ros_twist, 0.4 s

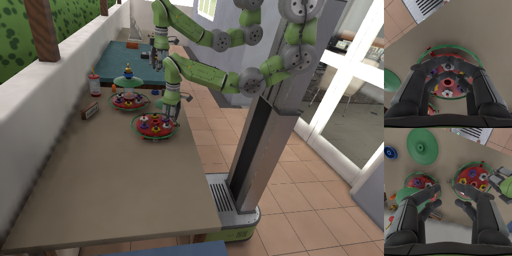R 474 -145 281, 0 0 -100, -32 95 0, 27, tips 18 -21 147, 18 21 147, -18 22 146, -18 -22 147. L 422 46 110, -3 -6 -100, 49 87 -7, 0, tips 18 6 146, 18 -7 146, -18 -6 145, -18 7 146. Base. Camera 544 878 611, -22 -81 -54, -97 18 13

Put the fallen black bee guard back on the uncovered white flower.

right_twist: {linear: {x: 0.066, y: 0.004, z: -0.098}, angular: {x: 0.01, y: 0.00, z: -0.70}}
right_gripper: {position: 0.027}
right_thumb: {thumb_x: 0.000, thumb_y: 0.000, thumb_z: 0.000}
right_index: {index_x: 0.000, index_y: 0.000, index_z: 0.000}
right_middle: {middle_x: 0.000, middle_y: 0.000, middle_z: 0.000}
right_ring: {ring_x: 0.000, ring_y: 0.000, ring_z: 0.000}
left_twist: {linear: {x: 0.000, y: -0.001, z: 0.000}, angular: {x: 0.00, y: 0.00, z: 0.00}}
left_gripper: {position: 0.000}
left_thumb: {thumb_x: 0.000, thumb_y: 0.000, thumb_z: 0.000}
left_index: {index_x: 0.000, index_y: 0.000, index_z: 0.000}
left_middle: {middle_x: 0.000, middle_y: 0.000, middle_z: 0.000}
left_ring: {ring_x: 0.000, ring_y: 0.000, ring_z: 0.000}
cmd_vel: {linear: {x: 0.000, y: 0.000}, angular: {z: 0.000}}
